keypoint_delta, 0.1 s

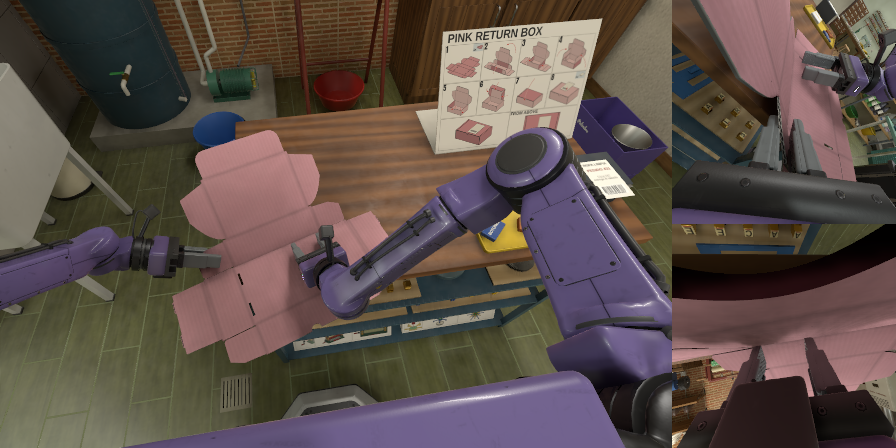R -64 647 359, -39 52 76, -89 -1 -45, 50. L -267 636 319, 89 44 14, 39 -54 -74, 16. Base. Head -9 57. Camera 1488, 0 84 54, 100 0 0

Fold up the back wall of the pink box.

R501502501502503500502504500 L509486495486530502488517499 B500500500
